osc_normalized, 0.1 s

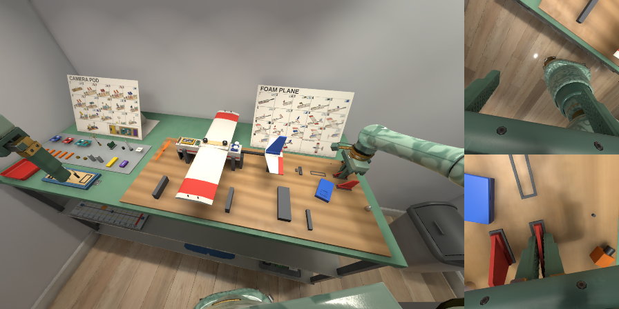R 477 -528 29, 1 0 -100, 95 -33 1, 8. L 365 342 330, 0 0 -100, 0 -100 0, 110. Base. Head -8 46. Camera 149 -11 565, 69 -10 -72, -14 -99 0

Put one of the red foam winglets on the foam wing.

[-0.001, -0.006, 0.025, 0.001, 0.000, -0.014, 0.92, 0.000, 0.000, 0.000, 0.000, 0.000, 0.000, -1.00, 0.000, 0.000, 0.000, 0.000, 0.000]
